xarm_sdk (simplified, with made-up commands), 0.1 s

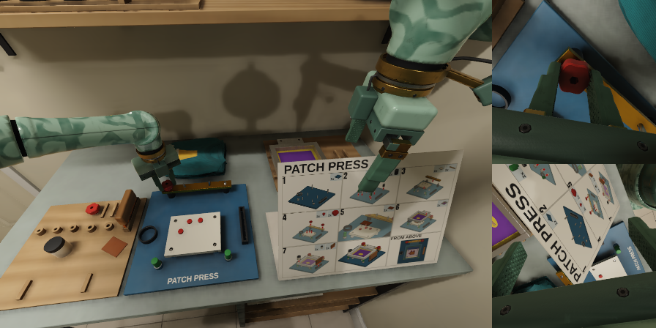R 396 -186 325, 0 0 -100, -99 17 0, 110. L 534 256 75, 0 1 -100, 61 -79 -1, 30. Base. Camera 150 2 550, 71 1 -71, 2 -100 0
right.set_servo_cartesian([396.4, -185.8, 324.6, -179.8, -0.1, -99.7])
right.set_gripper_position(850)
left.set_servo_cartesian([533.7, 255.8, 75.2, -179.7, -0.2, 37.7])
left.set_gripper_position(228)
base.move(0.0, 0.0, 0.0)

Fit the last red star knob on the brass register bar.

right.set_servo_cartesian([396.4, -185.9, 324.7, -179.8, -0.1, -99.7])
left.set_servo_cartesian([534.1, 255.9, 75.7, -179.7, -0.1, 13.7])
left.set_gripper_position(152)
